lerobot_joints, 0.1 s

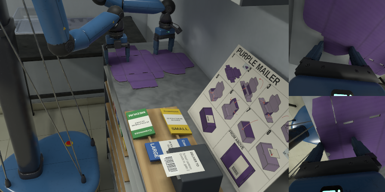R joints -42 4 99 -1 -101 132, 367 37 14, 3 0 -100, 100 -1 3, 90. L joints -11 35 52 1 -89 119, 620 107 15, -3 -2 -100, -95 -32 3, 82. Torso joints 750. Base. Camera 170 -1210 637, 22 81 -55, 97 -24 4
{"right_j1.pos": -42.0, "right_j2.pos": 3.7, "right_j3.pos": 98.9, "right_j4.pos": -1.1, "right_j5.pos": -101.5, "right_j6.pos": 132.2, "right_grip.pos": 96, "left_j1.pos": -10.8, "left_j2.pos": 35.4, "left_j3.pos": 52.2, "left_j4.pos": 1.5, "left_j5.pos": -88.9, "left_j6.pos": 119.2, "left_grip.pos": 87, "t1.pos": 749.6, "forward.pos": 0.0, "left.pos": 0.0, "turn_left.pos": 0.0}

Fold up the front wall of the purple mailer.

{"right_j1.pos": -41.6, "right_j2.pos": 4.0, "right_j3.pos": 97.6, "right_j4.pos": -0.6, "right_j5.pos": -101.3, "right_j6.pos": 131.8, "right_grip.pos": 97, "left_j1.pos": -8.4, "left_j2.pos": 32.3, "left_j3.pos": 57.7, "left_j4.pos": 7.9, "left_j5.pos": -89.7, "left_j6.pos": 116.7, "left_grip.pos": 85, "t1.pos": 749.0, "forward.pos": 0.0, "left.pos": -0.1, "turn_left.pos": 0.0}
